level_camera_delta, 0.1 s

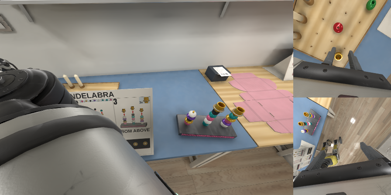R 437 -7 -76, 0 100 0, 72 0 -70, 110. L -550 425 379, 19 98 6, 32 0 -95, 40. Base. Head 44 48. Camera 516, 0 74 67, 100 0 0

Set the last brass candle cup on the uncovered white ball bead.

R500500500 L469509493500487500500 B500500500 E500500
